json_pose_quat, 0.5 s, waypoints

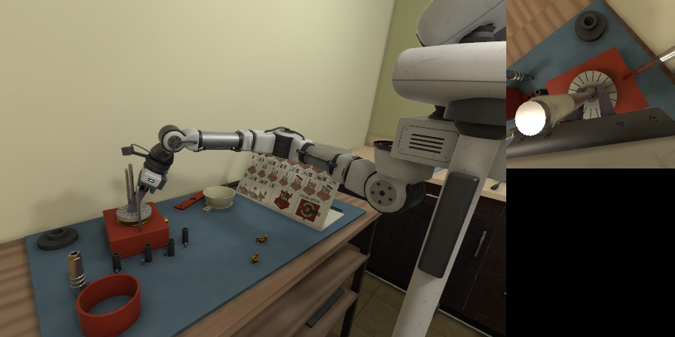R 784 416 1018, 21 45 -86, 90 -43 0, 24. Base. Camera 86 656 1362, 66 -69 -30, -70 -71 7
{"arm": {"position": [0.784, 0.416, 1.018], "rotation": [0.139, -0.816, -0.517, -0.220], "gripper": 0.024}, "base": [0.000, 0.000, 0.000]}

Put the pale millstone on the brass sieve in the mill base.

{"arm": {"position": [0.784, 0.416, 1.019], "rotation": [0.140, -0.815, -0.517, -0.224], "gripper": 0.057}}
